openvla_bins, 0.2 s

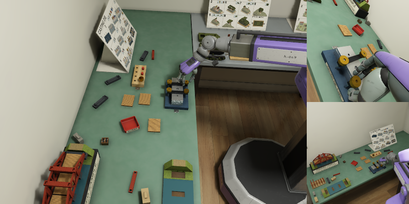R 174 -107 1294, -1 65 76, -90 32 -29, 31, tips 15 25 122, 24 70 123, 6 70 123, -8 31 78, -18 32 70. Base. Camera 975, 2 -66 -75

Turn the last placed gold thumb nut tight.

128 127 128 130 72 64 82 128 128 128 128 128 128 128 128 128 128 128 128 128 128 128 128 128 128
